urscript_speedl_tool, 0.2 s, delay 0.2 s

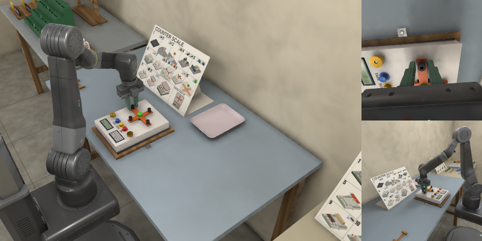R -229 969 1227, 0 100 0, 81 0 59, 25. Base. Camera 1050, -1 65 76, 100 1 0

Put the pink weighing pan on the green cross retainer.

speedl(in_tool([-0.014, 0.012, -0.087, -0.02, 0.00, 0.00]), a=5)
rq_move(197)
set_base([0.000, 0.000, 0.00])
